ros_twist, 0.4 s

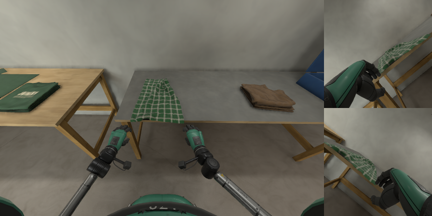R 434 -135 33, 61 10 -78, 77 13 62, 34, tips 15 22 125, 21 71 125, 4 72 125, -12 72 122, -28 74 109. L 433 191 30, 60 -11 -79, -78 15 -61, 34, tips 15 -22 125, 21 -71 125, 4 -72 125, -13 -72 122, -27 -74 109. Base. Head 0 42. Camera 107 0 578, 71 0 -71, 0 -100 0

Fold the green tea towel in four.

right_twist: {linear: {x: 0.114, y: 0.004, z: -0.056}, angular: {x: 0.11, y: -0.57, z: -0.07}}
right_gripper: {position: 0.034}
right_thumb: {thumb_x: 0.000, thumb_y: 0.000, thumb_z: 0.000}
right_index: {index_x: 0.000, index_y: 0.000, index_z: 0.000}
right_middle: {middle_x: 0.000, middle_y: 0.000, middle_z: 0.000}
right_ring: {ring_x: 0.000, ring_y: 0.000, ring_z: 0.000}
right_little: {little_x: 0.000, little_y: 0.000, little_z: 0.000}
left_twist: {linear: {x: 0.126, y: 0.005, z: -0.048}, angular: {x: -0.12, y: -0.60, z: 0.07}}
left_gripper: {position: 0.034}
left_thumb: {thumb_x: 0.000, thumb_y: 0.000, thumb_z: 0.000}
left_index: {index_x: 0.000, index_y: 0.000, index_z: 0.000}
left_middle: {middle_x: 0.000, middle_y: 0.000, middle_z: 0.000}
left_ring: {ring_x: 0.000, ring_y: 0.000, ring_z: 0.000}
left_little: {little_x: 0.000, little_y: 0.000, little_z: 0.000}
cmd_vel: {linear: {x: 0.000, y: 0.000}, angular: {z: 0.000}}
head: {pan: 0.00, tilt: 0.00}
